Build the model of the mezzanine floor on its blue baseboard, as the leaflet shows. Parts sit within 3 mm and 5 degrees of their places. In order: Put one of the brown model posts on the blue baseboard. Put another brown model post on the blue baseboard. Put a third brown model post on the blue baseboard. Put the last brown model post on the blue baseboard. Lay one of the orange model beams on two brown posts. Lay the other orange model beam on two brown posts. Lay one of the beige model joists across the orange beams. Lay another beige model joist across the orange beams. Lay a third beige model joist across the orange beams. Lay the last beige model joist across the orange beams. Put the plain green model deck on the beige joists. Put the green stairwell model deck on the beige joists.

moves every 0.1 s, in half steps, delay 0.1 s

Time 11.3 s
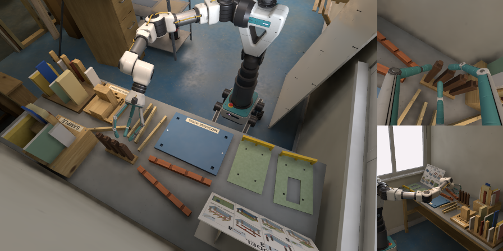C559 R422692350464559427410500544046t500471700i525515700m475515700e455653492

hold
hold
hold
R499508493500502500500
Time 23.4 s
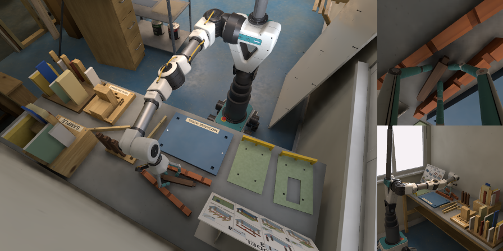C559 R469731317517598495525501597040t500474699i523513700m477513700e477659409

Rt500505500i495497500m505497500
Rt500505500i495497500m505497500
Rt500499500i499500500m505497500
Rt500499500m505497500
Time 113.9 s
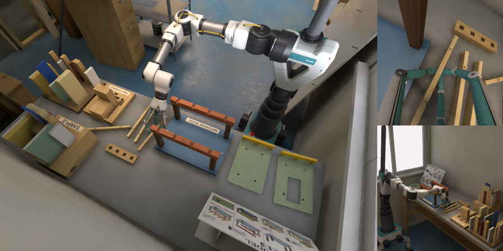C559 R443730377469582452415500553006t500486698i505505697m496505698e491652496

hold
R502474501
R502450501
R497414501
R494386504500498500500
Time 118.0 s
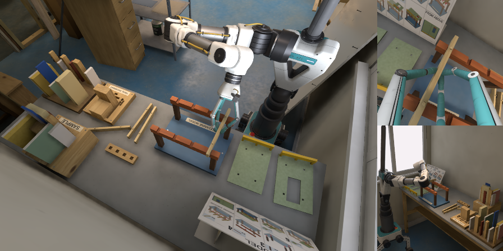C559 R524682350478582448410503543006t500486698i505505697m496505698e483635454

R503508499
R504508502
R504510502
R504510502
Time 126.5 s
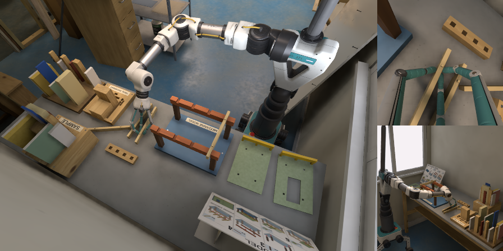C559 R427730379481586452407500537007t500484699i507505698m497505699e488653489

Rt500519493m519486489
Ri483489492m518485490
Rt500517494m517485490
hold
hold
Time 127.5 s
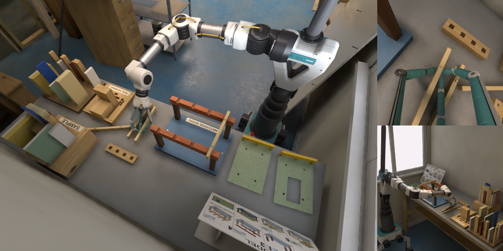C559 R427725379481586452407500537006t500485698i506504697m498505698e489653490

R521370492500504500500
R530362487501504498500
R542360484499504497500
R556362479499504497500m516484490
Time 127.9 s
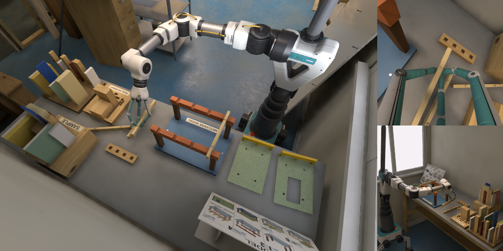C559 R431704377480586452408501539006t500485698i506504697m498505698e489650490

R570370472501504498500
R583378468501504498500
R594390462501504498500
R605400458501506498500
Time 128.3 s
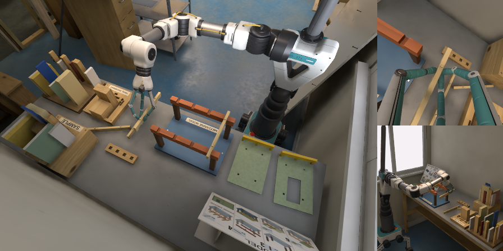C559 R442685372480586453409502541005t500485699i506504697m498504698e487648486

R613414455501506498500e486478463
R622426450
R627442448499504497500
R632454446499504497500
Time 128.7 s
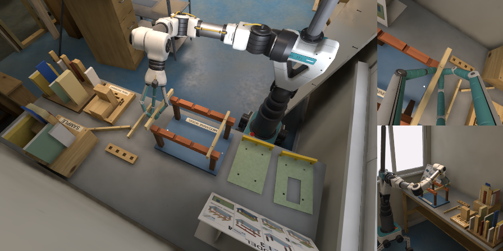C559 R460673364479586453410502544005t500485699i506504697m498504698e485644479

R635470445499504497500
R638482444499504497500
R639496445499504497500e491480434
R636510448499504497500
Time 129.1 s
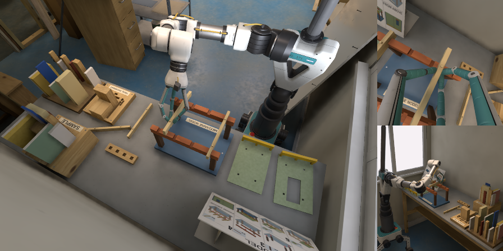C559 R481670355479586453411504546005t500485699i506504697m498504698e483642469

R623528453
R602542461501502498500
R569552474501502498500
R539550487t500518494m515484491
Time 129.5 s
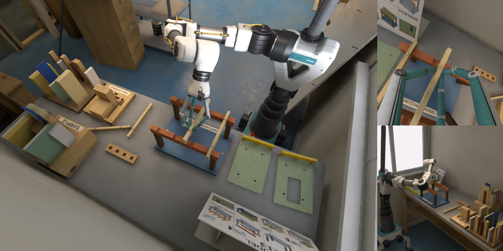C559 R498675348479586454412504548005t500485699i506504697m498504698e482640459

R517536497
hold
hold
hold
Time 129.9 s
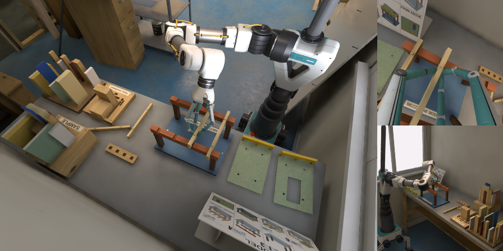C559 R500680347479586454412505548005t500485699i506504697m498504698e482642459

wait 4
R502500501
R503502499503500499500
R503506499505500498500
R503506499
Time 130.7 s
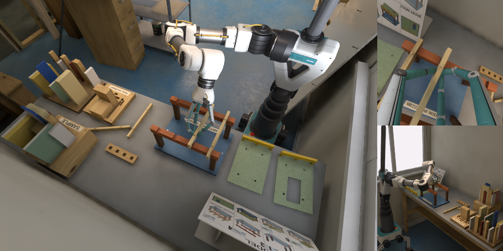C559 R500681347480587454412505548005t500485699i506504697m498504698e482642458

R503506499505500498500
R503504499505498498500m515483491
R503504499
R503504499505498498500
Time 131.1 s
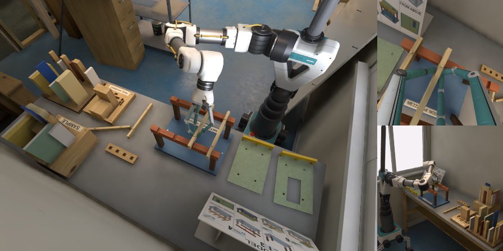C559 R500682347481588457412504548005t500485699i506504697m498504699e482642457

R502504501
R500504500505500498500
R500506500
R501506498505500498500
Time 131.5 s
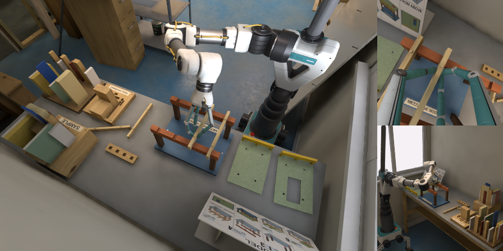C559 R500683347482589459412504547005t500485699i506504697m497504699e482642456

R503508499
R503510499
R504512502
R504510502
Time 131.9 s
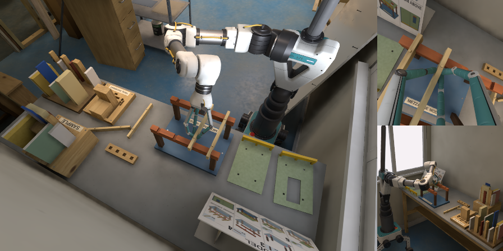C559 R500685347483590461412504547005t500485699i506504697m497504699e482643455

R504506502
hold
hold
Rt500514495i488492494m511488493
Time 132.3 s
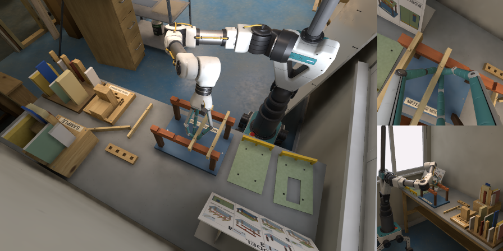C559 R500687347483590461412504547007t500484699i506505697m497505699e482643456

Rt500505498i496497498m504495498
Rt500499500i501500500m499500500
Rt500499500i501500500m499500500
Rt500499500i501501500m498501500
Rt500498500i502501500m498501500
Rt500495500i506503500m493503500
Rt500494500i507504501m488505500
Rt500497500i507503501
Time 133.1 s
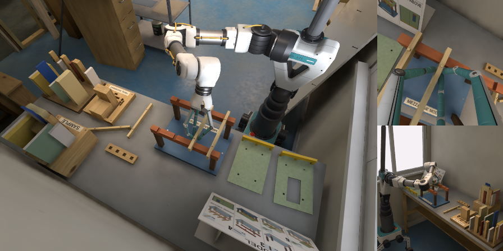C559 R500687347483590461412504547015t500480699i510507698m493507699e482643456

Rt500501501m494502501
Rt500503501i503501501
hold
hold
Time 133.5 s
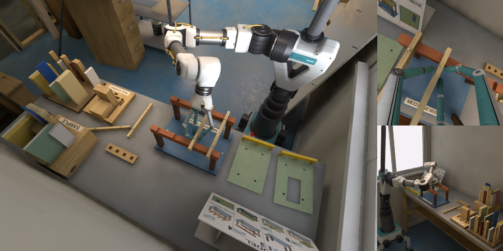C559 R500687347483590461412504547028t500479700i517510699m483511700e482643456

hold
R503478503t500499500i501501500m499500500
R504460506
R503440512i501500500e502480505
R498436519499500502500e503478512
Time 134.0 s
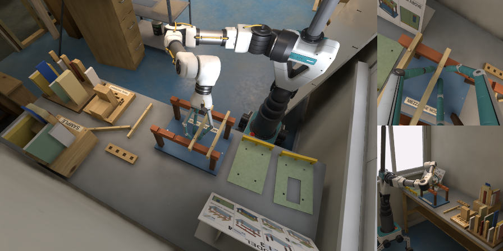C559 R500683347483590461412504547030t500478700i518511699m482511700e482642456

R478448534
R452468553497500503500
R426494572497500503500
R404514584496498505500
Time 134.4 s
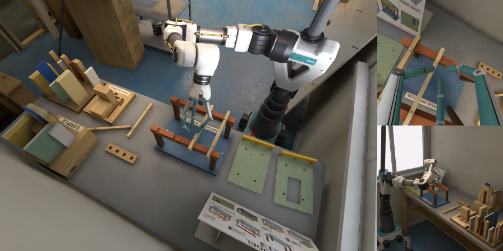C559 R495676353482590460412504547030t500478700i519510699m482511700e482641464

R396528589496498505500
R390538591493498506500
R391544589493500506500
R391548589493500506500
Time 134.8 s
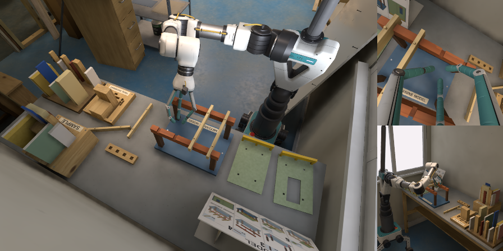C559 R478681367481588457411503546030t500478700i519510699m482511700e486646484

R394550588495500506500
R393554585495500506500
R394556583495498506500
R394558583493498506500e541512578
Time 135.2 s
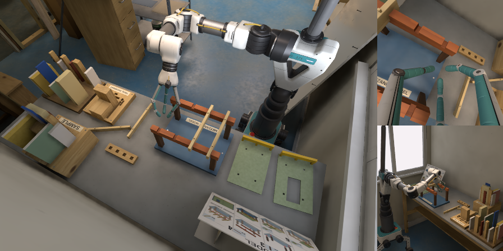C559 R463688379479586454411502546030t500478700i519510699m482511700e492648497

R395562582493500506500
R393564581493500506500
R394570577495500506500
R397576572495500506500
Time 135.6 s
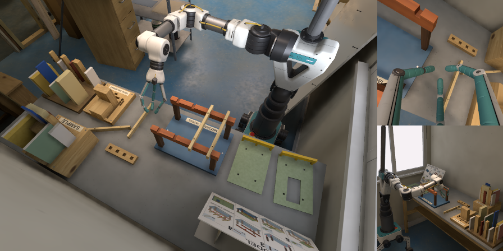C559 R443699393477584451411502545030t500478700i519510699m482511700e499650509

R406580561495500506500
R421582548496500505500
R445574525496500505500
R468562507
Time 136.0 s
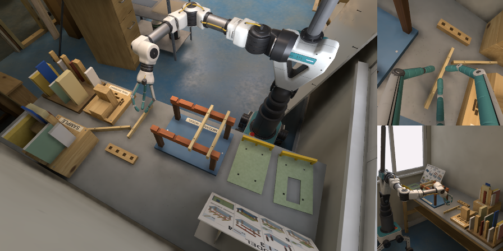C559 R430711401475582449411501545030t500478700i519510699m482511700e501650511

R487540499
R497520497
hold
hold
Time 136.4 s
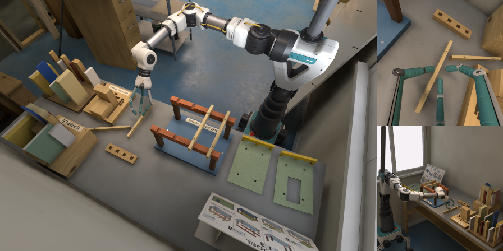C559 R425719402474581448411500545030t500478700i519510699m482511700e500650510

hold
R503512493
R500526487
R499540484
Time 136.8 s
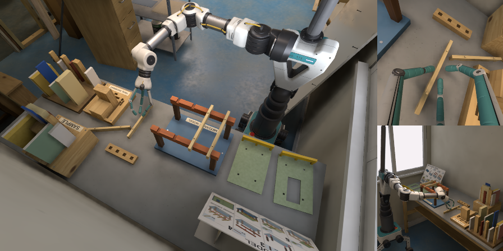C559 R425721401474581448411500545030t500478700i519510699m482511700e499650509

R496544485
R497540488
R499534488
R500522491
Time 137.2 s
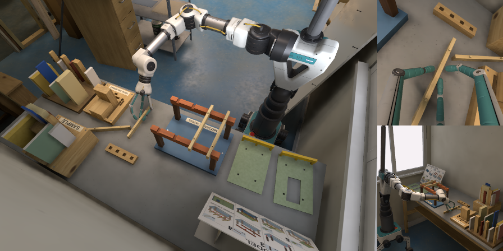C559 R424727399474581448411500545030t500478700i519510699m482511700e498651507

hold
hold
Rt500504500i498499500m503498500
Rt500506500i496498500m504497500
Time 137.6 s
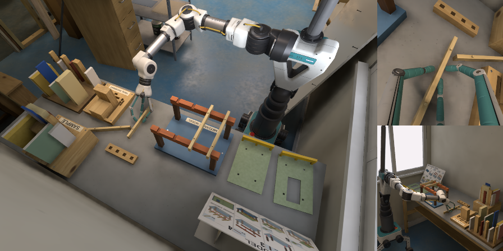C559 R424730399474581448411500545028t500480700i518510699m483510700e497651506

Rt500506500i496498500m504497500
Rt500506500i496498500m505497500
Rt500506500i496498500m505497500
Rt500500499i496498500m500499499
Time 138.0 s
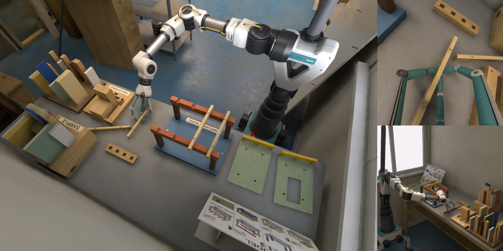C559 R424730398474581448411500545017t500486700i514508700m488508700e497651506

Ri496497500
Rt500500499i496496499
Ri496497500
Rt500501500i496497500m499501501
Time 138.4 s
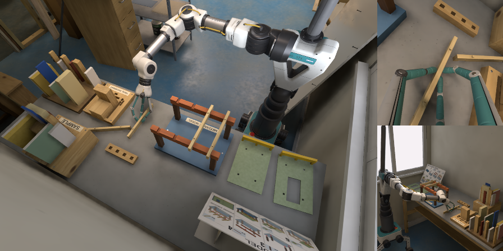C559 R424730398474581448411500545016t500484700i510507700m487507699e497651506

Ri500499500
Rt500507497i493494496m508496497
Rt500514495i485490492m517490493
Rt500519493i479486489m520488491
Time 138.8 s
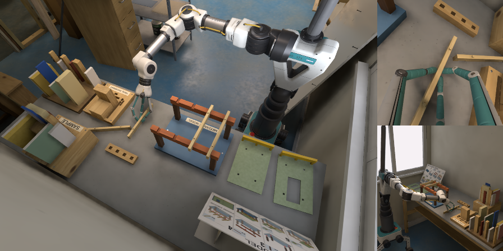C559 R424730398474581448411500545008t500486699i505506698m493506697e497651506

hold
Ri484486492
hold
hold
R504478500
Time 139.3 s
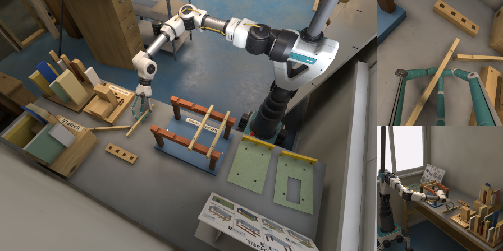C559 R424730398474581448411500545006t500486699i503506698m494505697e497651506

R504454500
R510420498e501504507
R519392493500498500500
R533374486i486485492
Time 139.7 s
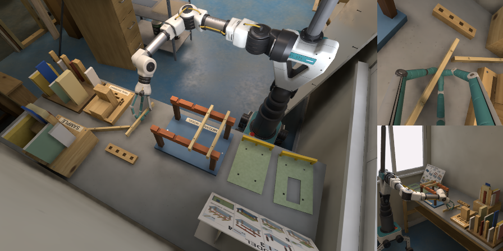C559 R424723398474581448411500545006t500486699i503506698m494505697e498651507

R544366481500496500500
R560368475
R570372468500496500500
R583382463
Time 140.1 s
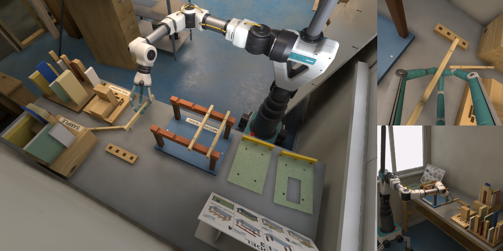C559 R431703395475581447410500543006t500486699i503506698m494505697e498650508

R592388458501496498500
R600398455
R606406452499496497500
R611416450498496499500i486484492m513489494
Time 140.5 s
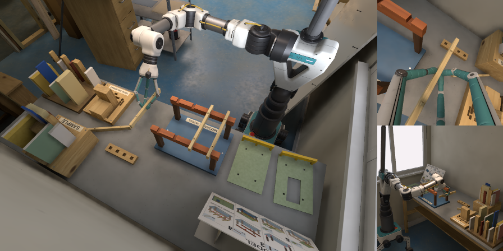C559 R445686388476581447409500542006t500486699i503506698m494505697e497649505

R617424446498496499500
R622436444500496500500
R628448442500496500500
R630466441
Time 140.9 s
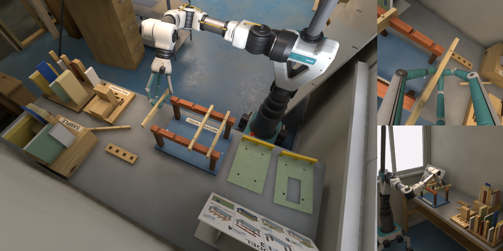C559 R463674379477581446408501540006t500486699i503505698m494505697e493648499

R630482441498496499500
R616506448i487483492
R596526458499496497500
R563542474
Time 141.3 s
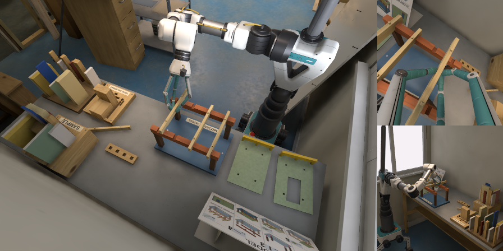C559 R482672370478581445408501538006t500486699i503505698m495505697e489647490

R534546487
R515536496
hold
hold
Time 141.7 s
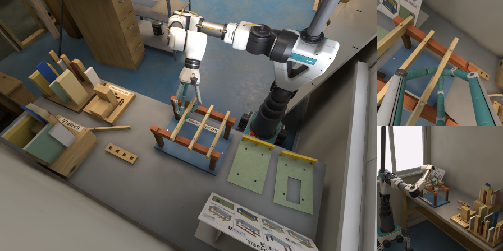C559 R488679367479581445407502537006t500486699i503505698m495505697e489647490

hold
hold
Ri487482492m512488494
R504498500
R504502502500502500500
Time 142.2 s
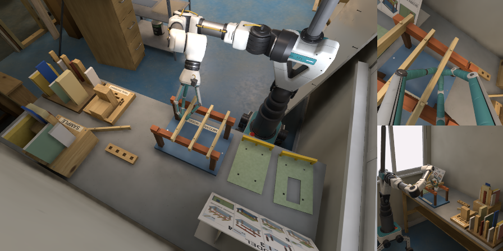C559 R488680367480581445407502537006t500485699i503505698m495505697e489647490

R504504502499504502500
R503506503
R503506503499504502500
R503506503
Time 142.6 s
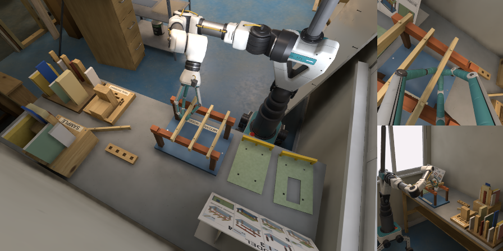C559 R488681367478581445408502539006t500485699i503505698m495505697e489648491

R502508501
R502508501
R503508499
R504510500
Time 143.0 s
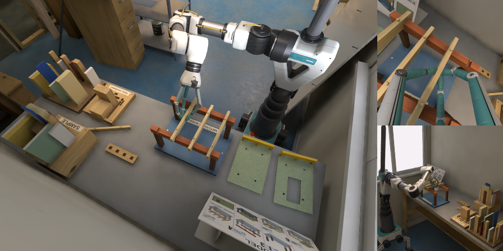C559 R488682367477581445408501540006t500485699i503505698m495505697e489648491

R504510500
R504512502i488482492m511489494
R504512502
R504512502
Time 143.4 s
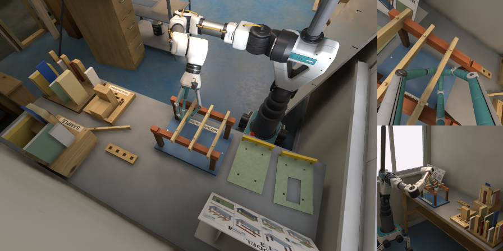C559 R488684367478581445408501540006t500485699i504505698m495505697e489648492

R503508499
R503504499
hold
hold
